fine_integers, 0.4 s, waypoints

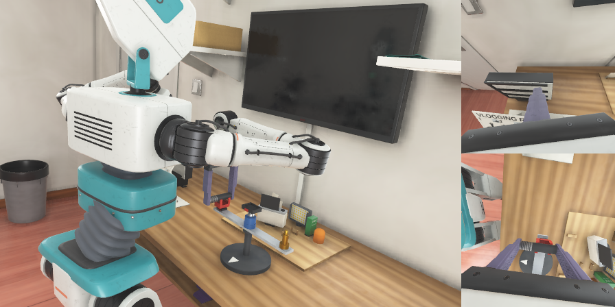R 305 -133 158, 1 0 -100, 98 -22 1, 89. L 507 318 330, 67 2 -74, 0 -100 -3, 0. Base. Camera -539 -774 600, 78 57 -26, 60 -79 9
30506,-13268,15834,24468,19583,56,8883,50673,31809,33005,-29116,166,-11150,0,0,0,0

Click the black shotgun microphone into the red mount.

30494,-13278,15404,24538,19490,100,7883,50680,31837,33006,-29116,166,-11151,0,-1,-4,-2
